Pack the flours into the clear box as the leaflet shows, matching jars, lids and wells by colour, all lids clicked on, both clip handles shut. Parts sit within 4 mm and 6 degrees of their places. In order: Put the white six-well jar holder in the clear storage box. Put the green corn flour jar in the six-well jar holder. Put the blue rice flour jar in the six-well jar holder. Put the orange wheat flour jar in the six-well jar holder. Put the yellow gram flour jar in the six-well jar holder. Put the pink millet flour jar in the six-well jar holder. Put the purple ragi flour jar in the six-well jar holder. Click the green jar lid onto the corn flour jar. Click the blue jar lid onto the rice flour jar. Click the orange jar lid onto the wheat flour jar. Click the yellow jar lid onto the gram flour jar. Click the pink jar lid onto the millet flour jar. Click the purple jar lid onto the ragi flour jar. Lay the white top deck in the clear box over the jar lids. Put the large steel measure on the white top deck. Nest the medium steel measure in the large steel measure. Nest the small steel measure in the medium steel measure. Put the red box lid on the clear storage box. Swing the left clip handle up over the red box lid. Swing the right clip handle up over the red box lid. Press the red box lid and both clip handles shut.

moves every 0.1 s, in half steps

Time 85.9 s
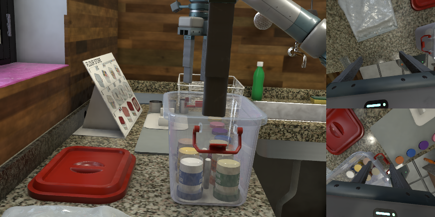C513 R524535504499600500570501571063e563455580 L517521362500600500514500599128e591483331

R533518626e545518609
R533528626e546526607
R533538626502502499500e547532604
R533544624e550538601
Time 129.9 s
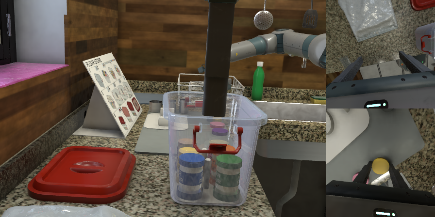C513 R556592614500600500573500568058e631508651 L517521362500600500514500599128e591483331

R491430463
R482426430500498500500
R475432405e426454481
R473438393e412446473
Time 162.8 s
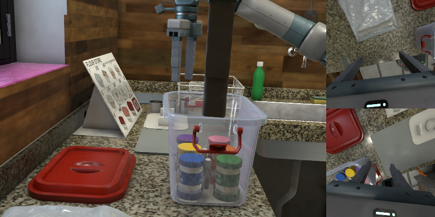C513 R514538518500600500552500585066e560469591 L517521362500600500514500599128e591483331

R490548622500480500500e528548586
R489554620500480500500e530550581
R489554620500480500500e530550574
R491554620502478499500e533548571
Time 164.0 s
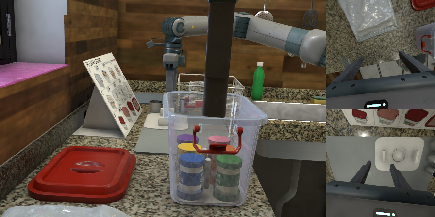C513 R507567582500600500516500599066e580494627 L517521362500600500514500599128e591483331

R490552616501480502500e527534529
R494544597501482502500e520526521
R496532573501488502500e511522513
R497518541
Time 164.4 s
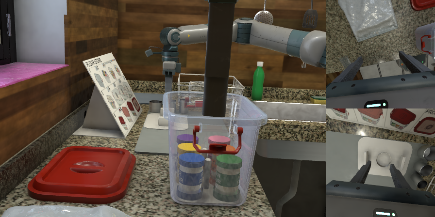C513 R506575601500600499504501600066e585499632 L517521362500600500514500599128e591483331

R498506518
R501500504503498501500
R503498501
hold
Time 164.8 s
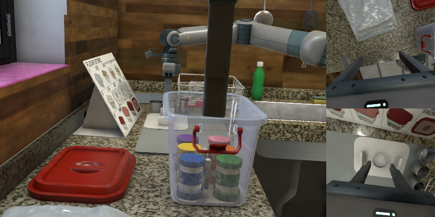C513 R505576603500600500503500600066e585500633 L517521362500600500514500599128e591483331

R502502499500500500520
R502518499
R503540501
R503556501
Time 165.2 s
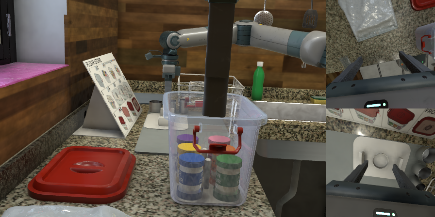C513 R505579603500600500503500600086e585501633 L517521362500600500514500599128e591483331

R503560501
R503556501
R503548501
R503532501
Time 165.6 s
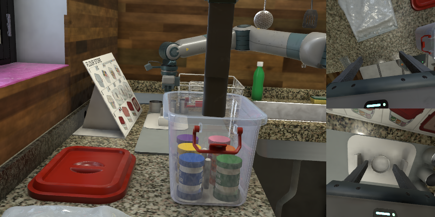C513 R505590603500600500503500600086e584506633 L517521362500600500514500599128e591483331

hold
hold
hold
R502498499500500500460
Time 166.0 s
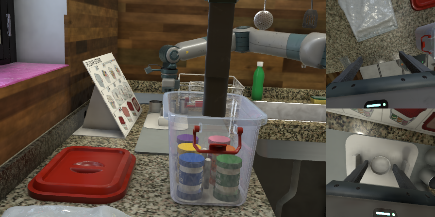C513 R505592603500600500503500600086e584507633 L517521362500600500514500599128e591483331

R502498499500500500460
R502500499500500500460
R502500499500500500490
R502494499500500500490
R502470499500500500490
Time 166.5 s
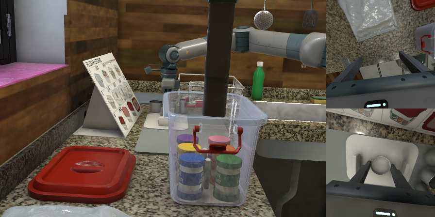C513 R505592603500600500503500600069e584507632 L517521362500600500514500599128e591483331

R502440499e501470497
R504406488e502452495
R508386470
R513388440
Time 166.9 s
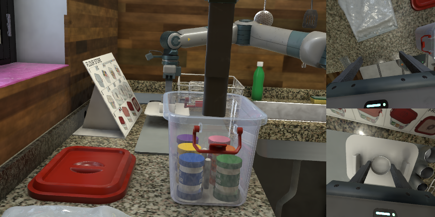C513 R506576599500600500503500600069e585500632 L517521362500600500514500599128e591483331

R515400416
R519416398
R519424392500498500500
R522428388e468456462
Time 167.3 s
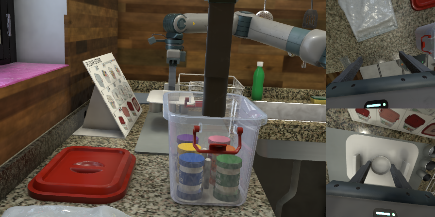C513 R509561581500600501502499600069e581492628 L517521362500600500514500599128e591483331

R522428388e466452457
R522428388497498499500e465450453
R522428388
R522428386
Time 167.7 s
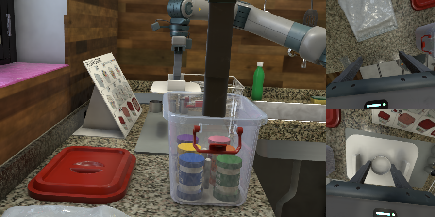C513 R512548561500600500502500600069e576483620 L517521362500600500514500599128e591483331

R522430386
R523436384500498500500e462452433
R522446382e462452427
R525464377e458462422
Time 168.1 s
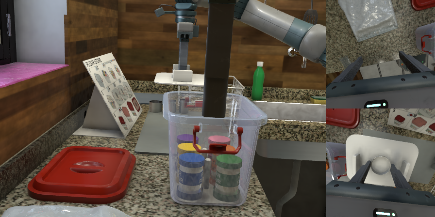C513 R516537540500600501501499600069e569474609 L517521362500600500514500599128e591483331

R525482373e455474418
R525494371498498501500e453480415
R525498371e456480410
R525498371e456484403
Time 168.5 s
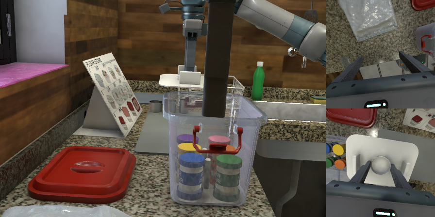C513 R520536516500600501500499600069e561469593 L517521362500600500514500599128e591483331

R527496370e458486398
R527496370498498501500e463486394
R527498370e467488389
R525498371e471490385
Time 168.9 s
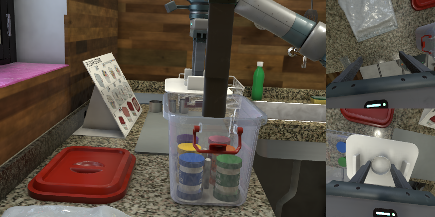C513 R524536492500600500499500600069e555466575 L517521362500600500514500599128e591483331

R525498371e476492381
R525496371498498501500e481494379
R526496374e486498382
R520496393e492500399
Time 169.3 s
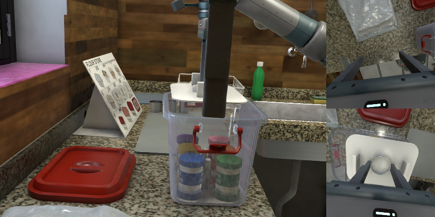C513 R528536469500600500499500600069e551464554 L517521362500600500514500599128e591483331

R517498420
R510498456
hold
hold
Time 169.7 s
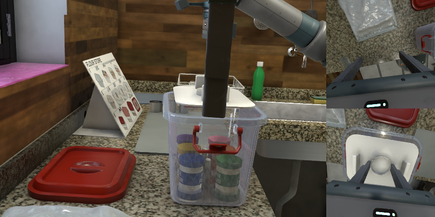C513 R529536461500600500499500600069e551464544 L517521362500600500514500599128e591483331

hold
hold
R503522501
R503548501
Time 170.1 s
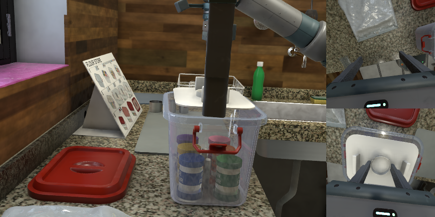C513 R529538461500600500499500600069e551465544 L517521362500600500514500599128e591483331

R503582503
R503602503
R503608503e476556491
R503602501e480550490
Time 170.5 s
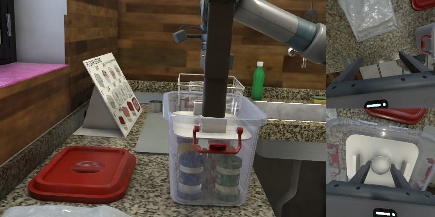C513 R529556461500600500499500600069e546473544 L517521362500600500514500599128e591483331

R503578501
R503554501
R503536503
R503526503
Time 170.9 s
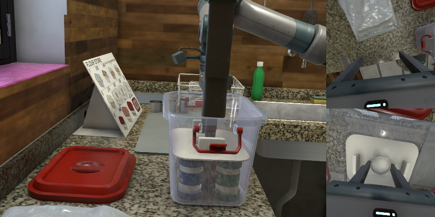C513 R529567461500600500499500600069e544479543 L517521362500600500514500599128e591483331

R503516501
R503506501
hold
R503498501
hold
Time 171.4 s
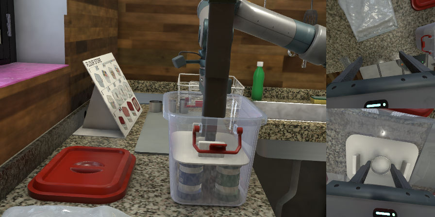C513 R530569461500600500498500600069e544480543 L517521362500600500514500599128e591483331

R503498501500500500511
hold
hold
hold
R501494502
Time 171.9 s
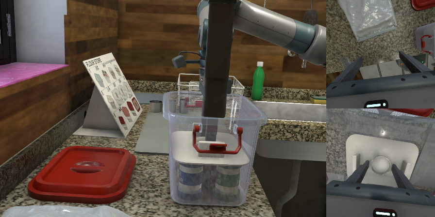C513 R530569461500600500498500600080e544480543 L517521362500600500514500599128e591483331

R501470502
R503440501
R503406503
R503384503
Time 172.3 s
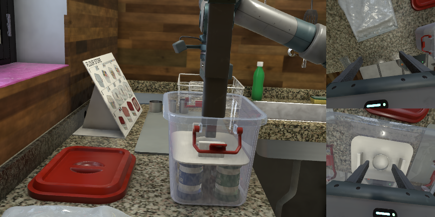C513 R529557461500600500498500600080e545476544 L517521362500600500514500599128e591483331

R500372513500502500500e527438510
R498376526e528438520
R491402560500506500500
R484436594500510500500
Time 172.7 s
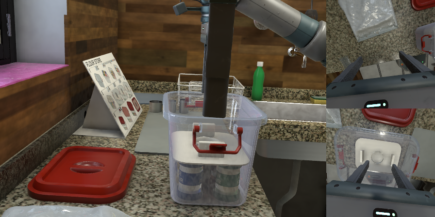C513 R528537467500600500501500600080e550465548 L517521362500600500514500599128e591483331

R479470622500514500500
R476488631500514500500e517500609
R477496633500514500500e520504607
R478498631500514500500e524508604
